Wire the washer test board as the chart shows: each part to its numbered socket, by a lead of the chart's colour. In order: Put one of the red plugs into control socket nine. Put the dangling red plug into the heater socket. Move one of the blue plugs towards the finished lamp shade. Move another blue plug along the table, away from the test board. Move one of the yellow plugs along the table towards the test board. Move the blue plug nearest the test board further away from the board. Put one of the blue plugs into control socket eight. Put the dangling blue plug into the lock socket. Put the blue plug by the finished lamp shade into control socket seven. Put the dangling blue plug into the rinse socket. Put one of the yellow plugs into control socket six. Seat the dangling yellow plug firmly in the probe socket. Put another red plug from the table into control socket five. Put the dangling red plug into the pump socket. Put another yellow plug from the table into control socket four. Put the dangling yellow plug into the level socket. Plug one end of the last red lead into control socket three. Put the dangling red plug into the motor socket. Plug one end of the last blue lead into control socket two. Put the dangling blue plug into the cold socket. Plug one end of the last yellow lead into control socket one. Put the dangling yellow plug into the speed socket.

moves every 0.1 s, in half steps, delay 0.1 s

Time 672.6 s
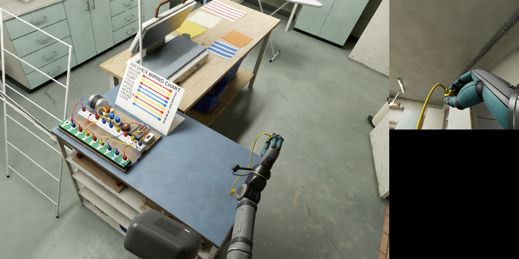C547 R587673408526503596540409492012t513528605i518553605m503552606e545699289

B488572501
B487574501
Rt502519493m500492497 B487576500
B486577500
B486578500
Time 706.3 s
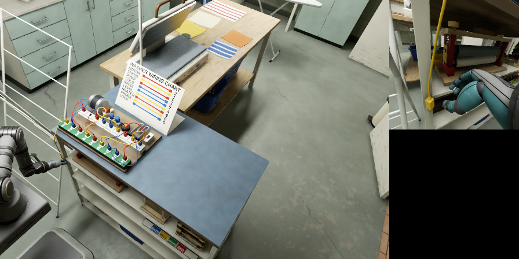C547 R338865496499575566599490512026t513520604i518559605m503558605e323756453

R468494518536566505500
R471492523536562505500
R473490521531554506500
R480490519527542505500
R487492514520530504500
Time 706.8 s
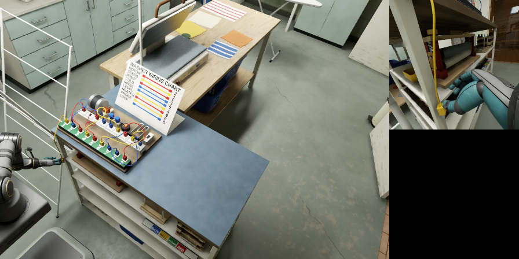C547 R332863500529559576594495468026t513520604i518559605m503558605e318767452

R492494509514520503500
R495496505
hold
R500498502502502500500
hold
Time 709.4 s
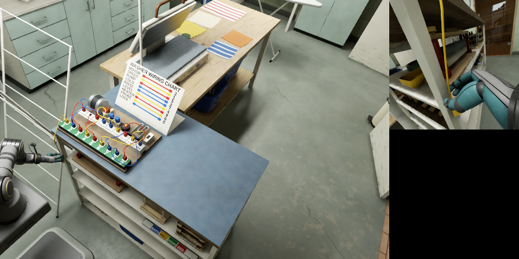C547 R334865508537553576590500456016t513525604i518553606m503553605e318777450

Rt500503500i500501500m500495500
Rt500503500m500495500
Rt500503500m500495500
Rt500503500m500495500
Rt500504500m500495500
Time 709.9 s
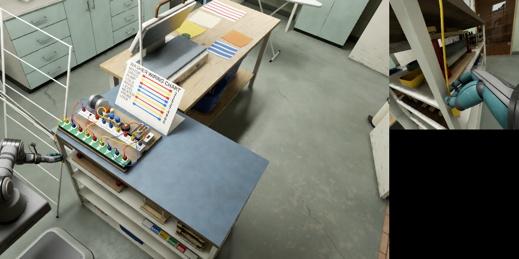C547 R334865508537553576590500456007t513529604i518552605m503545605e318777450

Rm500495500
Rt500504500m500495500
Rt500505500
hold
Rt500507500
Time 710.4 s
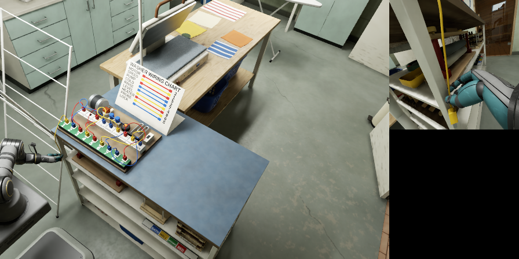C547 R334865508537553576590500456003t512531605i518552605m503541607e318777450

Rt500508499
Rt500509499
Rt501507498i500498500m501495498
Rt501512496i499494499m501494497
hold
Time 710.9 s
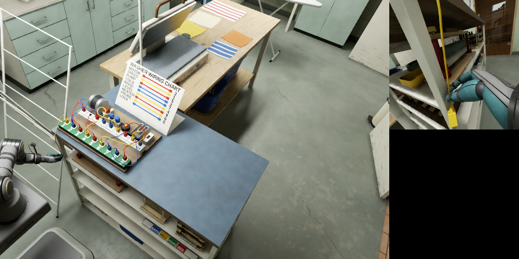C547 R334865508537553576590500456000t512534606i518551605m503542607e318777450

Rt501511497
Rt502512496i500495498
Rt502514496i500494498m501493496
Rt502515495i500493498
Rt502516495i500492498m502492496
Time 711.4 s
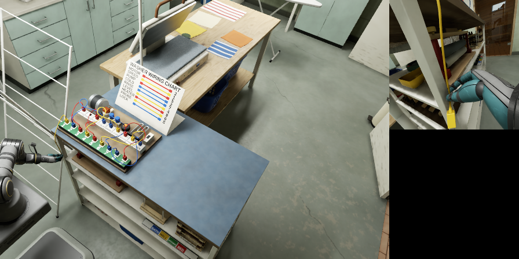C547 R334865508538553576590500456000t512535606i517550605m502541607e318777450

Rt502517494i500491497
Rt502518493
Rm500491495
hold
hold
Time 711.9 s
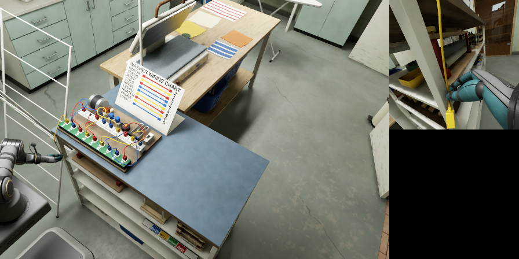C547 R334865508538553576590500456000t513536605i518549605m504542607e318777450

hold
hold
hold
hold
R502492492496502491500
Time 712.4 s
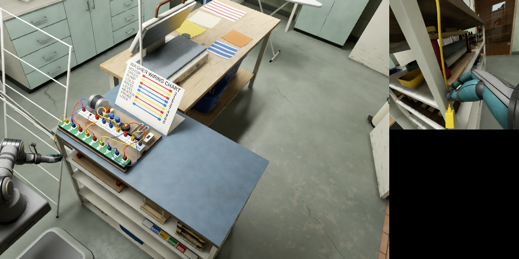C547 R334865508538553576590500456000t513537605i518549605m503542607e318777450

R503484484491506482500
R511474476487510473500
R524468472484512468500t501512496i499494498m501493496
R538464473484512466500t500508497i499497499m501495497
R547464477485512464500
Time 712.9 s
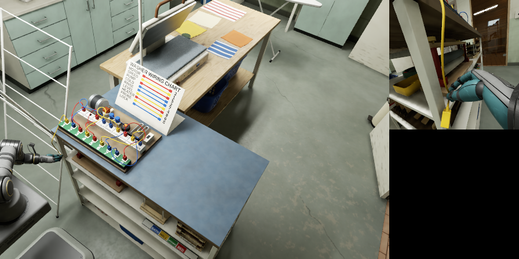C547 R337861504549552570586484452000t513538605i518549605m503539606e317778450

R550468485486512467500
R548474493485510471500
R544484503489510475500
R541492510490508480500
R534498513493506482500
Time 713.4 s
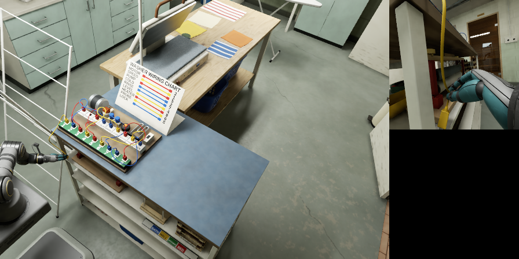C547 R346856502564547561577462449000t513538605i518549605m504539605e318780450

R528500512494504487500
R519500508
R509500504499502496500
hold
R502500500
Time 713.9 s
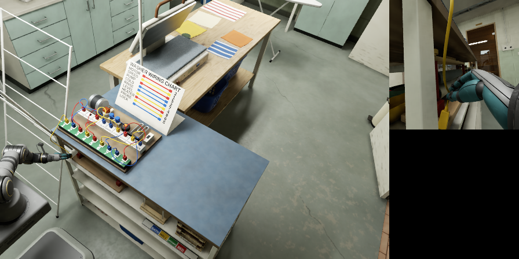C547 R351856504569544558572455448000t513538605i518549605m504538605e319786448

hold
hold
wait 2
R500502498
R498504498
R497508495
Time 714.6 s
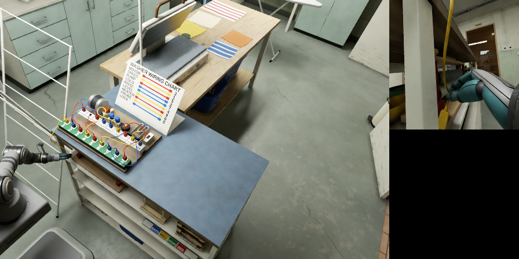C547 R351856504569544557572454448000t513538605i518549605m504538605e319786448

R495510495m500497499
R495512495
R495512495
R495510495
R497508495
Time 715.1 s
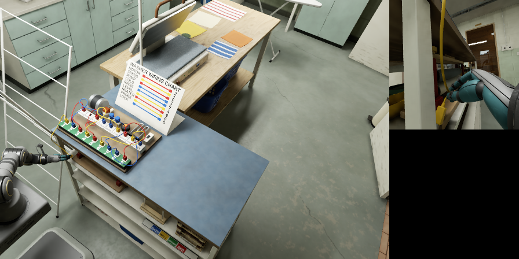C547 R350858503569544557572454448000t513538605i517549605m504537605e318789446

hold
hold
hold
R500500498
hold
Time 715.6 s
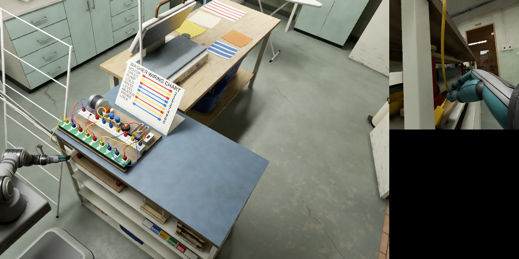C547 R349859503569544558572454448000t513538605i517549605m504537605e318790446

hold
hold
Rt500505498i500498499m500500499
Rt499496500i500502500m500509500
Rt499486500i500508500m499519502
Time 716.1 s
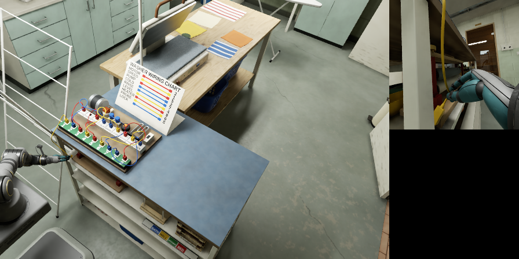C547 R349859502569544558572454448000t513538605i518549605m504538605e318790446

Rt499483500i500509501m500518501
Rt500486500m500513500
Ri500503500
hold
hold
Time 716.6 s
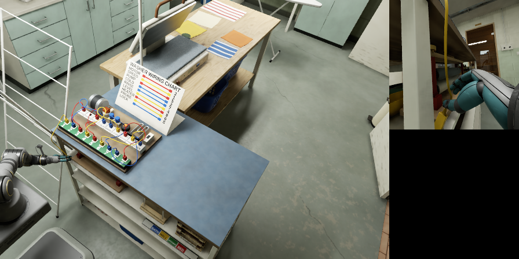C547 R349859502569544557572454448025t513521605i518558605m503558606e318790446

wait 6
R500500502499498504500
R495498503502494509500
R491498504503490517500
R487498504506486524500
R485498503505484525500
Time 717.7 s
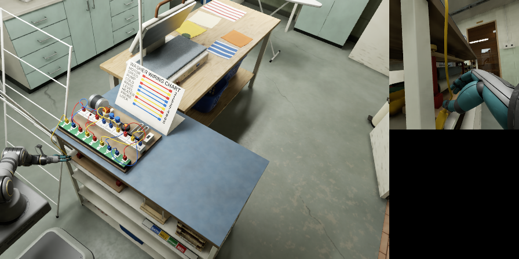C547 R348859503566546560575457449026t513520605i518558605m503559606e318787447

R482496500505484525500
R479494494506486524500
R479492482504488521500
R479492469506486524500
R483492460506482530500
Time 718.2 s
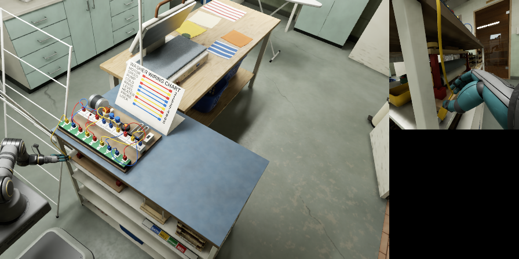C547 R344859503551553568586473457026t513520605i518558605m503559606e319775451

R488494455507480536500
R494496456507480536500
R497498465504484529500
R499498475504488521500
R501500486
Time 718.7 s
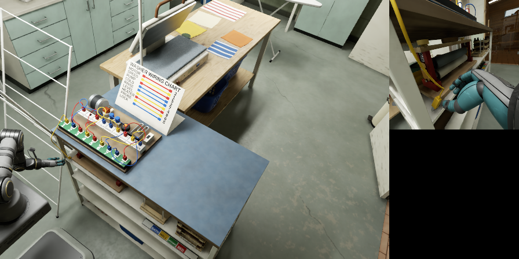C547 R340858495529558576595495468026t513520605i518559605m503559606e322761453

R502500492501496506500
hold
hold
hold
R511502498507486497500t500498500i500502500m500502500
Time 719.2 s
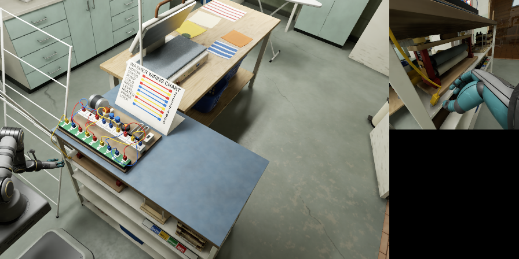C547 R340858493523559577596500471026t513520605i518559605m503559606e323758453

R517506495511472494500
R526510491518454491500
R531514488522444490500
R535516487524436490500
R537518487527432489500e481570492
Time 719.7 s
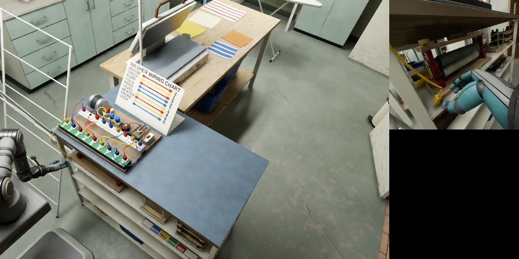C547 R343860492506550586600497495030t513518605i518560605m503561606e322761453

R537518489527430489500
R536516493527430489500
R537516499527430489500
R537516507527430489500
R535518519527432489500
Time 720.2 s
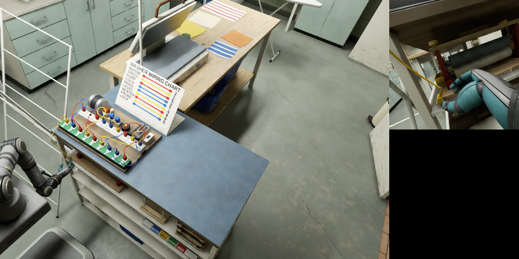C547 R349863491467535588590485540030t513518605i518560605m503561606e320777451

R533516529527436489500
R526514534522446490500
R520512534516460493500
R512510533509474496500e539534487
R507506528505486497500e531512498
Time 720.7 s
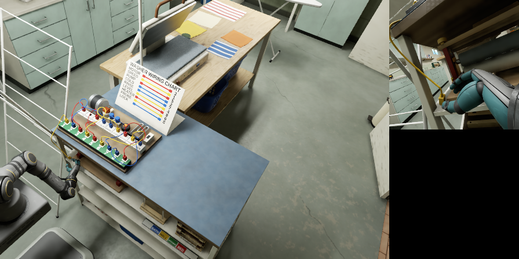C547 R354866497436525573567471569030t513518605i518560605m503561606e329795445

R504504519e526502503
Re518496503
hold
hold
hold
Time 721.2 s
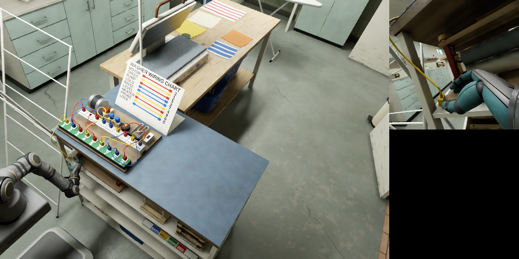C547 R354866500434525570564470571030t513518605i518560605m503561606e334796445

R494502509500498500500
R488504520500496498500e510498502
R482506529e516498503
R481506533500496498500
R480508531500496498500
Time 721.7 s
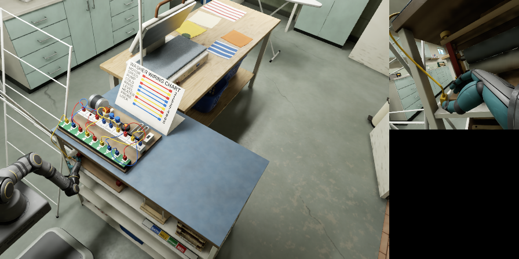C547 R352867503433526569562469572029t513518605i518560605m503559605e335796445

R480508531m500503500
R479508533m500504500
R477508534m499505500e506504499
R489504526m499508501e514500501
Rm499511501e518496503
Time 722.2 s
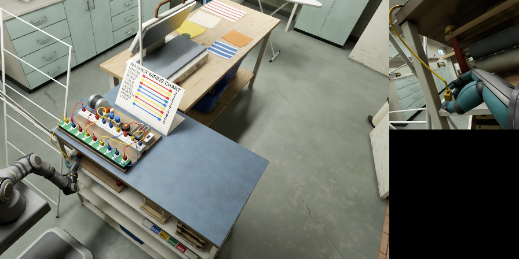C547 R349869505434526571563467571026t513518605i518560605m504553604e335797444

Rm498513501
R500500518m498514501
Rm498515501
Rm497516501
Rm497517502
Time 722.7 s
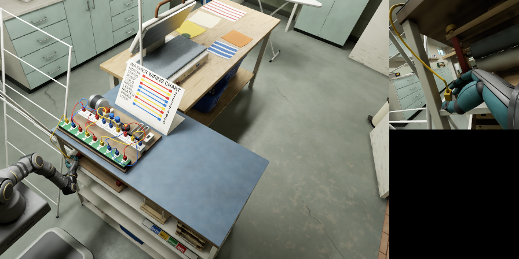C547 R348869505434526571563467570027t513518605i518560605m504555604e337796445

R502498519m497517501
Rm496517501
hold
R505496515m496516500
R506496509m496516500
R507494504
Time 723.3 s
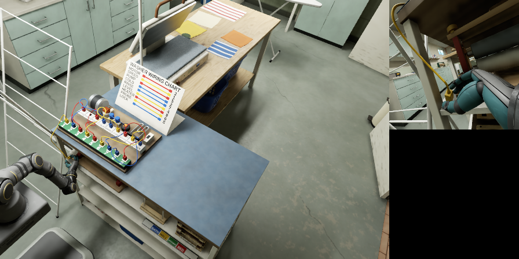C547 R348869506434526571563467571029t513518605i518560605m504559605e337796445

R508494500
R511494494
R512494490
R512494490m498512499
Rm499509499
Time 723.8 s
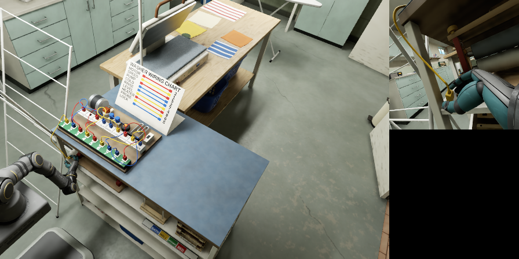C547 R348869504433526569562468572032t513518605i518560605m502566606e337795446

Rm499505499
Rm500503500
Rm500501500
R506498501m501500500
Rm501499500
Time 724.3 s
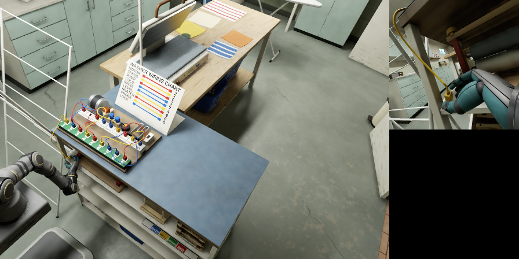C547 R348868504432526569561468573033t513518605i518560605m501567605e337795446

Rm501498500
R504498501502500498500t500502500i500499500m501499500
R502500502508504489500m501495500
R499500504514510480500t500501500i500499500m501495500
R495502505517512475500t500501500m501500500
R495502507517514475500m500497500
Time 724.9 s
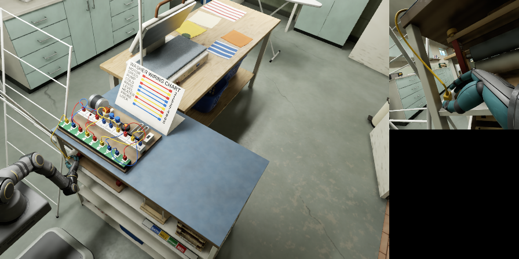C547 R349868504434527571561463570029t513520605i518560605m503562605e337796445

R492504509512510482500
R492506509508506489500
R494504511503502494500m500499500
R494504509
hold
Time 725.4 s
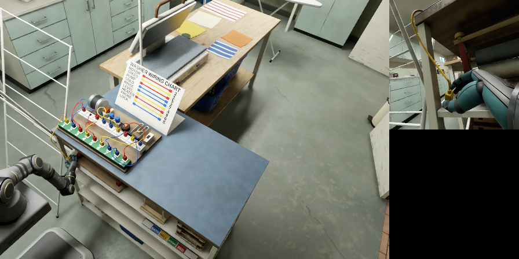C547 R347869506442528577560450563027t513520605i518559605m503559605e336798444

hold
hold
Rt500499500
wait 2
Rt500506500i500495500m500495500
Rt500506500
Rt500506500i500495500m500495500
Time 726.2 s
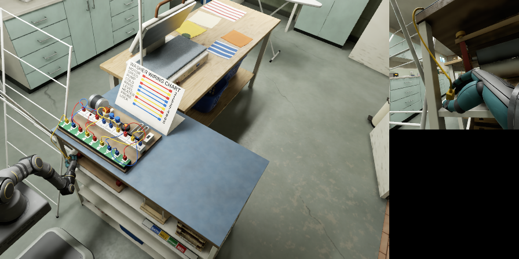C547 R347870507443528577559450563022t513522605i518557605m503557605e336798443

Rt500505500i500495500m500495500
Rt500505500i500495500m500495500
Rt500501500i500498500m500499500
Rt500508497i500496498m500498498
Rt501515495i500492497m500496498
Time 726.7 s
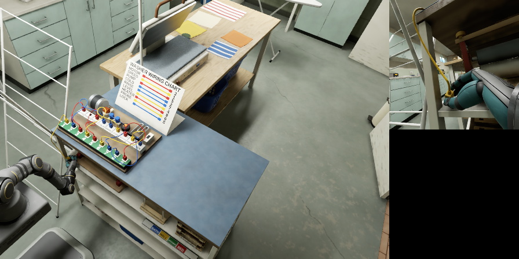C547 R347869507443528577559450563015t513525605i518552606m503553606e336798443

Rt502519493i499489496m500494497
hold
Rm501493497
Ri500488496
hold
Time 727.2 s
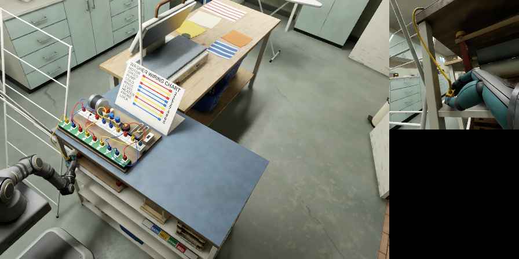C547 R347870507443528577559450563012t513528604i517552605m503552605e336798443

hold
R499494494
R498488487500502500500
R495480475500504502500
R495472464498508502500
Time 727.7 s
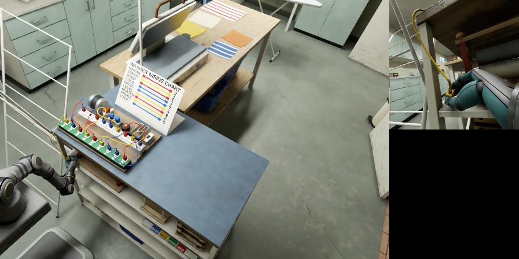C547 R347869506443529577560450563012t513528604i518552605m504552605e335798444

R494468450495512505500
R493462440491518506500
R492460435486526508500e470436527
R494460438482532509500
R497458455474540507500
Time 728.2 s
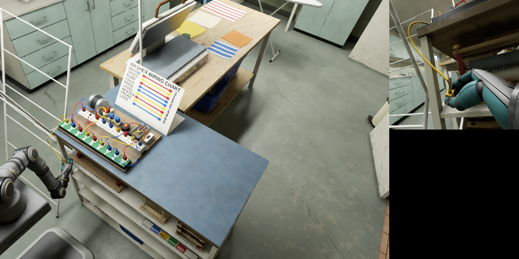C547 R346862495451532582569456558012t513528604i518552605m504552605e331788449

R498456471464546507500
R499448485455552510500
R498438489449556512500
R498418487448558514500
R498398481450558515500
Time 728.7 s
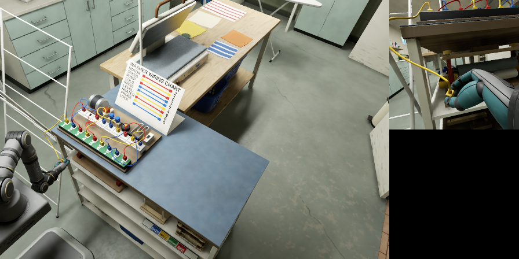C547 R346853490477552582588474540012t513528604i518552605m504552605e328765454

R500374478456558516500
R503354474464556515500
R509340475475552513500
R514332478484548511500
R520330483495546507500
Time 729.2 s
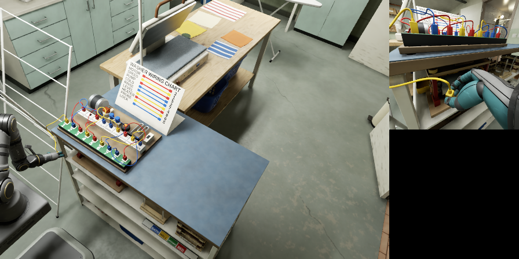C547 R347827485501571570599490508012t513528604i518552605m504552605e331724441

R523328488501542504500
R526330491506540503500
R528328493506538501500
R531330498506538501500
R532330504506536501500
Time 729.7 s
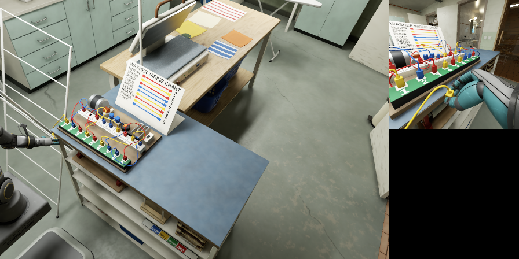C547 R352792483519571568598493480012t513528604i518552605m504552605e332702412

R537338519506536503500
R541348539501532506500
R549374573496528509500
R555402603494524509500t501513495i500499500m500490496
R557438627494518509500t500511496i500498500m500494498
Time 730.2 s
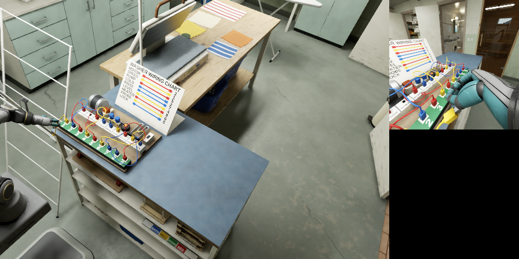C547 R360762490531571563591497458000t514536602i517544602m504548604e333698399

R554470643495514505500
R537498642t499494503i500503502m500503503
R521520631500504500500t499497503i500500502m500500503
R498538612t499499502i500498501m500498502
R491538580t500503501i500495500m500496500
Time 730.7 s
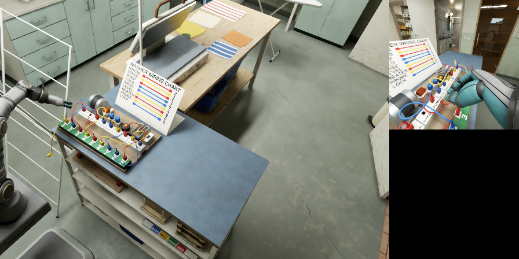C547 R368758516534575557587498451000t513534604i518547606m504546605e336707422

R489526545502500498500t501505499i500496499m500498499
Rt501512495i499491496m500496498
Rt502515494i499490496m500495498
Rt501505499i500496499m500498500
Rt501503499i500497499m500499500
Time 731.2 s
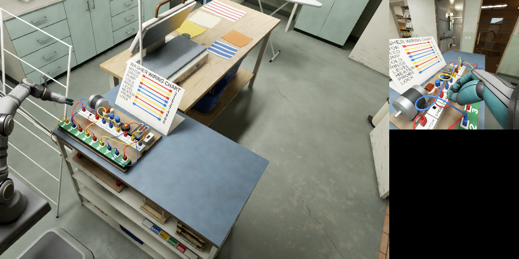C547 R366762524534574558587498450000t512538604i518543605m503542605e336714432

Rt501503499
hold
R502498498
hold
hold
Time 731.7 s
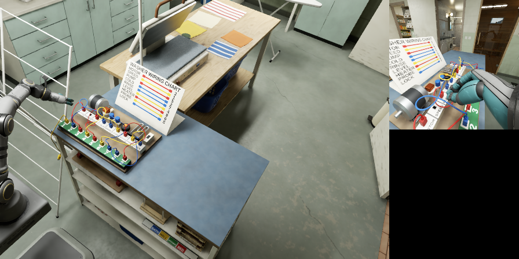C547 R366762524534574558587498450000t512537604i518543605m503542605e336714432

hold
hold
hold
hold
Rt501503498
